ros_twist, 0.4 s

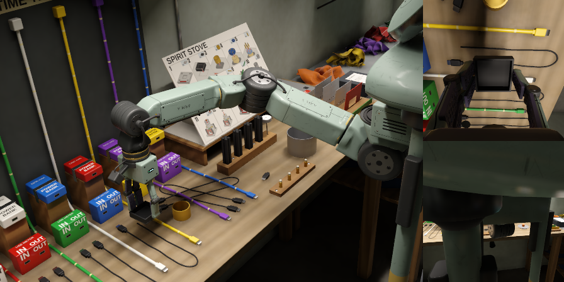R 640 451 969, 0 1 -100, -100 -4 0, 57. Base. Camera -179 1065 1703, 60 -64 -49, -76 -65 -8

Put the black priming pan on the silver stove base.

twist: {linear: {x: -0.002, y: -0.002, z: -0.001}, angular: {x: -0.01, y: -0.01, z: -0.05}}
gripper: {position: 0.047}
cmd_vel: {linear: {x: 0.000, y: 0.000}, angular: {z: 0.000}}
